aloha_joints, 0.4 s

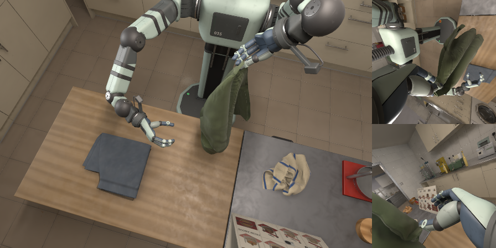R joints 100 27 17 51 -71 -23 39, 622 -120 363, -27 95 -18, 96 27 0, 50, tips 13 8 105, 17 71 106, 3 70 105, -11 71 102. L joints 148 -1 35 33 42 -113 145, 505 43 673, 47 -67 -58, 79 1 62, 0, tips 18 -37 104, 19 -46 107, 4 -32 102, -10 -38 102. Torso joints 834. Base. Camera 889 -22 1142, -37 -6 -93, -24 97 3
[2.587, -0.019, 0.602, 0.581, 0.727, -1.971, 2.537, 0.00, 0.018, -0.037, 0.104, 0.019, -0.046, 0.107, 0.004, -0.032, 0.102, -0.010, -0.038, 0.102, 1.754, 0.465, 0.299, 0.884, -1.237, -0.408, 0.685, 0.62, 0.013, 0.008, 0.105, 0.017, 0.071, 0.106, 0.003, 0.070, 0.105, -0.011, 0.071, 0.102, 0.834, 0.000, 0.000, 0.000]

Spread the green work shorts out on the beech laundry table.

[2.588, -0.018, 0.603, 0.582, 0.728, -1.971, 2.537, 0.00, 0.020, -0.076, 0.075, 0.014, -0.014, 0.088, 0.005, -0.025, 0.097, -0.010, -0.039, 0.102, 1.755, 0.465, 0.298, 0.886, -1.237, -0.407, 0.684, 0.62, 0.013, 0.008, 0.105, 0.017, 0.071, 0.106, 0.003, 0.071, 0.105, -0.011, 0.071, 0.102, 0.834, 0.000, 0.000, 0.000]
